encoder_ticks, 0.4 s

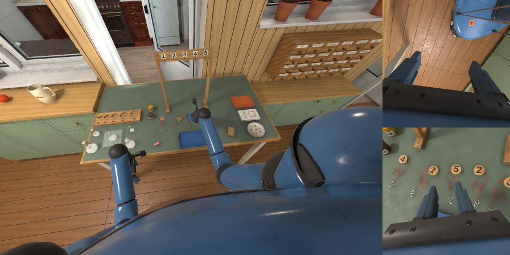R joints 1 9 94 9 -65 166, 632 -198 909, 62 13 -77, 20 -98 0, 34. L joints 0 -1 105 0 -114 92, 388 217 848, -17 0 -98, -98 -4 17, 94. Torso joints 729. Camera 96 -22 1641, 51 -17 -84, -32 -95 0
2065,2156,3122,2152,1306,3937,34,2051,2034,3240,2049,756,3096,94,729

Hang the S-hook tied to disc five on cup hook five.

2065,2155,3120,2153,1310,3936,34,2051,2034,3237,2049,758,3096,94,685
